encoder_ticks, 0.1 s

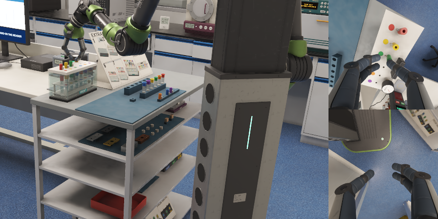R joints 1 -26 85 -1 -99 -1, 151 -223 713, 0 0 -100, 100 0 0, 39, tips 0 -29 145, 12 28 147, -12 28 147. L joints 20 25 87 -27 -82 -139, 605 460 1043, 0 0 -100, 43 90 0, 13, tips 0 16 146, 12 -15 147, -12 -15 147. Torso joints 758. Base. Camera -1176 649 1435, 89 -32 -33, -31 -95 7
2056,1751,3012,2041,927,2041,39,0,-29,145,12,28,147,-12,28,147,2271,2329,3038,1740,1117,470,13,0,16,146,12,-15,147,-12,-15,147,758,0,0,2048

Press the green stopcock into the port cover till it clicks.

2056,1751,3011,2041,927,2041,40,0,-29,146,12,28,147,-12,28,147,2271,2325,3024,1738,1132,478,13,0,16,146,12,-15,147,-12,-14,147,758,0,0,2048
